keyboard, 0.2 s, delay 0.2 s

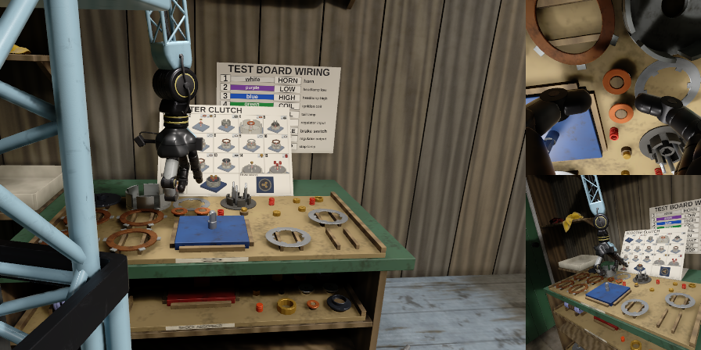R -205 335 944, 0 100 0, 6 0 100, 47, tips 0 -36 158, 30 122 159, 0 34 160, -30 119 162. Camera 405, 1 28 96, 100 -4 0

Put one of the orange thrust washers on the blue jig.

> d1 f18 w2 x1
